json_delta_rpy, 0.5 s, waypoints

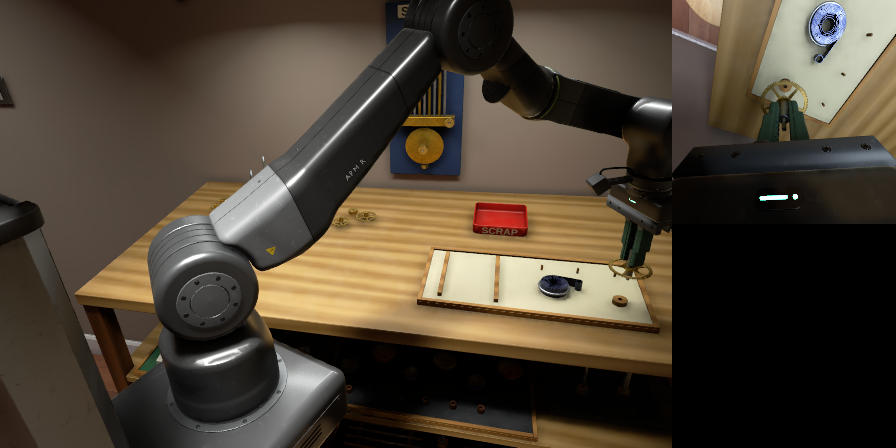R 606 -416 111, 0 0 -100, 68 73 0, 11. Base. Camera -240 -450 592, 70 54 -47, 58 -81 -8

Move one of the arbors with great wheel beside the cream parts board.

{"arm": {"position": {"x": 0.2, "y": 2.9, "z": -9.9}, "grip": 0.00}, "base": {"forward": 0.0, "left": 0.1, "turn_left": 0.0}}
